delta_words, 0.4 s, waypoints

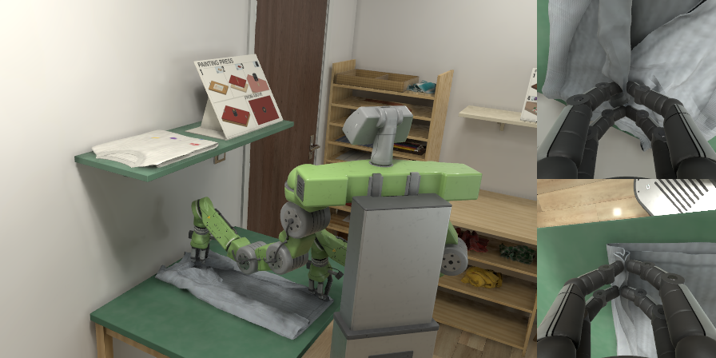R 244 1016 1673, 12 97 21, -54 24 -81, 0, tips 18 -10 147, 18 6 146, -18 -2 144, -18 -16 145. L -224 1004 1863, -7 97 22, -15 21 -97, 0, tips 18 5 147, 18 -10 148, -18 -6 146, -18 3 147. Base. Camera 1854, 2 33 94, 100 -5 0

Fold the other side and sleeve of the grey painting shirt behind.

R down 2 near 1 tipaway 1 close 1t500533479i500458467m500466471r500539476 L left 2 down 7 near 5 tipaway 1 ccw 1 tipright 1 open 1t500468478i500546465m500542467r500457465 B500500500
